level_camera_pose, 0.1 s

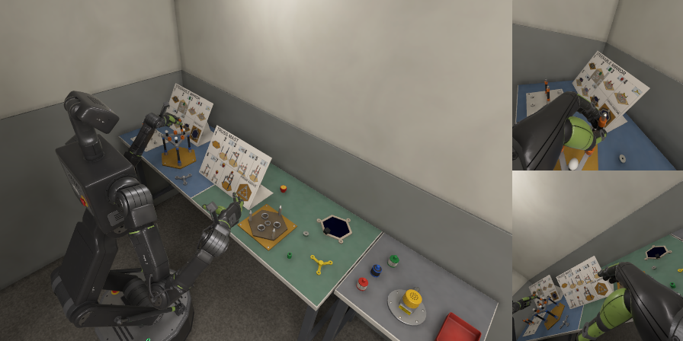R -94 765 769, -48 31 82, 86 0 51, 96, tips 15 -12 123, 21 106 124, 4 106 125, -13 107 122, -28 104 102. L -399 881 1508, 67 62 41, 52 1 -85, 6, tips 15 -37 125, 23 -58 125, 6 -58 125, -10 -42 58, -22 -41 52. Base. Camera 1141, 3 63 78, 100 -4 0
R476691442452531582586500551096t500500500i500500500m500500500r500500500l500500500 L400720627567562541552501415006t500500500i500500500m500500500r500500500l500500500 B500500500

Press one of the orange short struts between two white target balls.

L400722627567561541552500415000t501492498i500503499m500504499r500501501l501501501
